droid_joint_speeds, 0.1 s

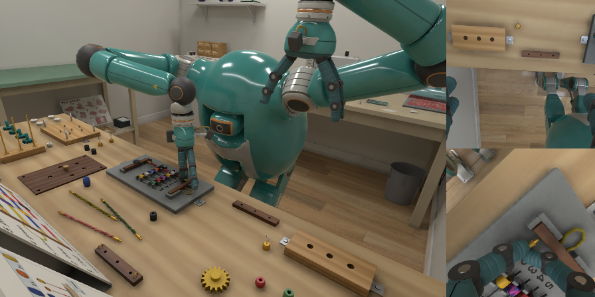R joints 126 41 -83 123 91 -76 58, 360 30 32, 7 9 -99, 61 78 11, 39, tips 0 0 142, 12 103 128, -12 9 145. L joints 162 103 -89 117 -51 115 -35, 340 321 294, 0 0 -100, 0 -100 0, 126, tips 0 75 145, 12 -74 147, -12 -74 147. Torso joints 352. Base. Camera 851 517 434, -73 -54 -42, -60 80 4

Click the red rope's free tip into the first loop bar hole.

[0.00, -0.01, 0.00, 0.00, 0.01, -0.01, 0.07, 0.81, 0.000, 0.000, 0.000, 0.000, 0.000, 0.000, 0.000, 0.000, 0.000, 0.00, 0.00, 0.00, 0.00, 0.00, 0.00, 0.00, 0.00, 0.000, 0.000, 0.000, 0.000, 0.000, 0.000, 0.000, 0.000, 0.000, 0.000, 0.000, 0.000, 0.00]
